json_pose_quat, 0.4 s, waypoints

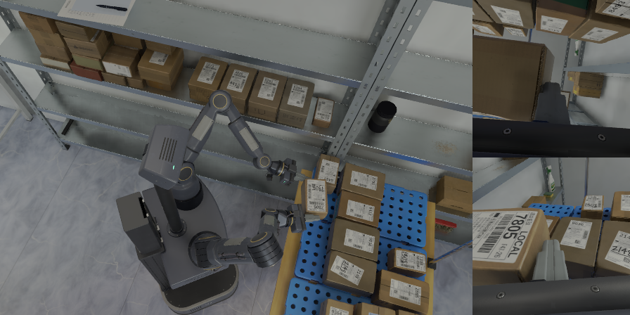R 531 -215 1080, 92 -21 -34, -25 -97 -6, 0. L 575 -41 1082, 77 -53 -34, 55 83 -7, 0. Base. Camera -16 -587 2583, 20 44 -87, 93 -37 2
{"right": {"position": [0.531, -0.215, 1.080], "rotation": [0.046, 0.808, -0.119, 0.574], "gripper": 0.000}, "left": {"position": [0.575, -0.041, 1.082], "rotation": [0.541, 0.216, 0.790, -0.190], "gripper": 0.000}, "base": [0.000, 0.000, 0.000]}

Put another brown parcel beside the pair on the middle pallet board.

{"right": {"position": [0.525, -0.267, 1.007], "rotation": [0.090, 0.796, -0.183, 0.570]}, "left": {"position": [0.594, -0.118, 1.007], "rotation": [0.520, 0.295, 0.762, -0.250]}, "base": [0.000, 0.000, -0.001]}
